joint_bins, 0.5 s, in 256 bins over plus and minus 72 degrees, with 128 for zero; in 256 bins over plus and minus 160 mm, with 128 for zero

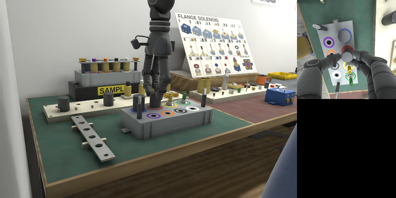R joints 135 10 -131 123 -42 22 -152, 590 22 105, 0 0 -100, 98 -19 -1, 29, tips 0 -27 176, 15 25 178, -15 24 178. Torso joints 604. Base. Camera 55 386 268, 81 -51 -28, -52 -85 4

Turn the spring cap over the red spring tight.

122 131 135 127 118 126 218 17 128 137 125 128 121 126 128 121 126 128 128 128 128
